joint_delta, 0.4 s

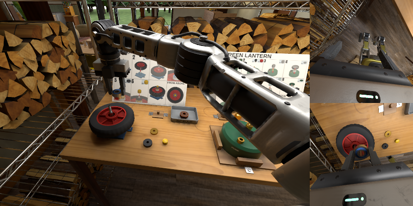R joints 95 6 -87 42 -89 96 -112, 589 -80 193, 0 0 -100, -52 -85 0, 41. L joints 1 132 31 132 -39 81 -130, 257 225 311, 0 0 -100, 0 -100 0, 110. Torso joints 407. Base. Head -24 37. Camera 120 -35 474, 73 -32 -60, -40 -91 0

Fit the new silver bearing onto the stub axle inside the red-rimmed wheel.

R483429493438493478507490 L501499500501500500500500 B500500500
